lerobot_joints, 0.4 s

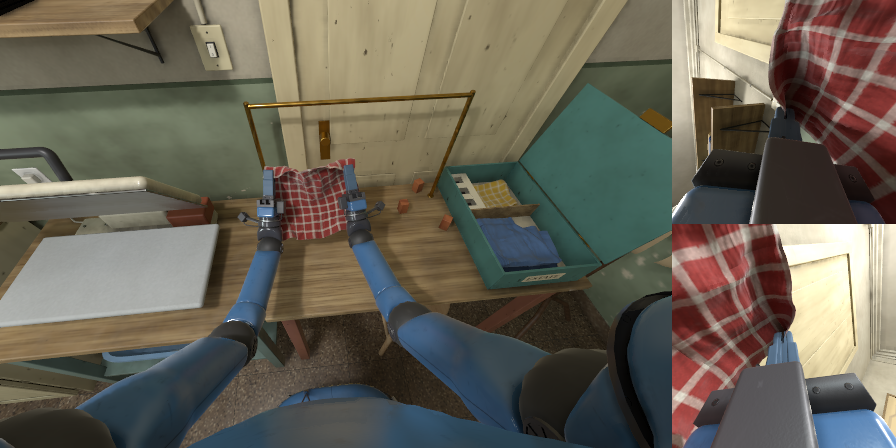R joints -10 23 53 0 60 -90, 700 -103 311, 68 12 72, -71 -13 69, 2. L joints -8 23 54 0 59 -91, 700 130 311, 68 -9 72, 72 -9 -69, 2. Torso joints 711. Base. Head -6 53. Camera 99 -7 830, 61 -6 -79, -10 -100 0
{"right_j1.pos": -10.3, "right_j2.pos": 23.5, "right_j3.pos": 53.1, "right_j4.pos": 0.3, "right_j5.pos": 59.6, "right_j6.pos": -90.0, "right_grip.pos": 2, "left_j1.pos": -7.9, "left_j2.pos": 22.7, "left_j3.pos": 54.5, "left_j4.pos": 0.4, "left_j5.pos": 59.1, "left_j6.pos": -90.7, "left_grip.pos": 2, "t1.pos": 711.1, "forward.pos": 0.0, "left.pos": 0.0, "turn_left.pos": 0.0, "pan.pos": -5.7, "tilt.pos": 52.6}

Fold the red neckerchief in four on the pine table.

{"right_j1.pos": -10.4, "right_j2.pos": 23.2, "right_j3.pos": 53.6, "right_j4.pos": 0.4, "right_j5.pos": 59.4, "right_j6.pos": -90.0, "right_grip.pos": 0, "left_j1.pos": -8.0, "left_j2.pos": 22.4, "left_j3.pos": 55.0, "left_j4.pos": 0.4, "left_j5.pos": 58.9, "left_j6.pos": -90.8, "left_grip.pos": 0, "t1.pos": 711.0, "forward.pos": 0.4, "left.pos": 0.0, "turn_left.pos": 0.0, "pan.pos": -5.6, "tilt.pos": 52.6}
